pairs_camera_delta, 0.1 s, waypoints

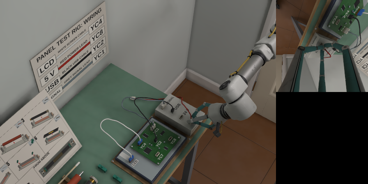R 223 117 1664, -48 23 85, -64 -75 -16, 7, tips 0 1 197, 12 8 199, -12 8 199. Base. Camera 1437, 0 -63 -78

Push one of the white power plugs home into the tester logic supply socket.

position x=+0 y=+1 z=+1 rotation rx=-0.3 ry=+0.4 rz=-0.2 grip=+15 thumb thumb_x=+0 thumb_y=+4 thumb_z=-2 index index_x=-35 index_y=-9 index_z=-16 middle middle_x=+34 middle_y=-9 middle_z=-15 | base forward=+0 left=+0 turn_left=+0.0
